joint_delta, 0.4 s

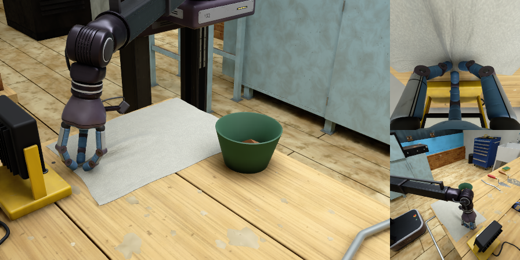R joints 55 273 275 -8 -81 -22, 609 -863 866, -1 -21 -98, 84 -53 10, 14, tips 0 -15 146, 13 9 146, -12 7 147. Torso joints 627. Camera 1331 -1199 1369, -64 59 -49, 67 74 1

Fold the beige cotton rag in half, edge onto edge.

R500500500504495499486t500507500i493496500m507496500
